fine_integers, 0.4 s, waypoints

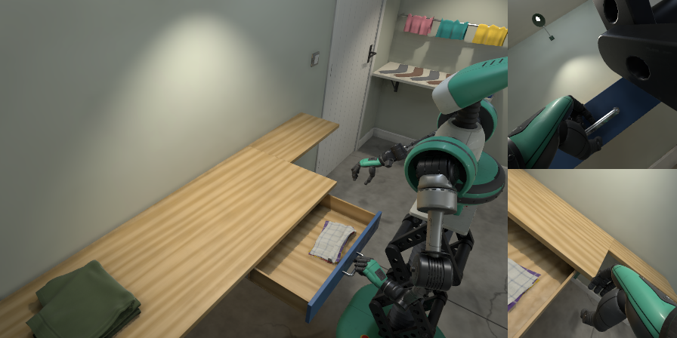R 347 -157 922, 12 12 -98, 98 12 14, 37, tips 15 21 124, 21 73 126, 4 73 125, -12 73 122, -27 75 109. L 179 209 775, 80 -20 -56, -55 14 -83, 14, tips 15 -26 124, 15 -68 125, 7 -43 74, -10 -40 66, -22 -39 59. Base. Camera -80 1282 1924, 49 -67 -56, -80 -60 1
34741,-15701,92202,20584,23417,2743,3742,1507,2050,12426,2088,7297,12573,386,7287,12489,-1221,7302,12207,-2744,7534,10950,17918,20915,77528,-14455,18676,-9794,1416,1462,-2639,12409,1511,-6769,12532,650,-4340,7414,-1002,-4047,6578,-2175,-3925,5925,0,0,0

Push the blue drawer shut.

34748,-15702,92197,20585,23418,2741,3733,1499,2061,12426,2093,7355,12542,386,7323,12565,-1297,7288,12187,-2809,7566,10926,17919,20925,77534,-14454,18675,-9793,551,1465,-3127,12409,1520,-5995,12536,569,-4391,7419,-1002,-4045,6547,-2138,-3923,5847,-3,7,-1
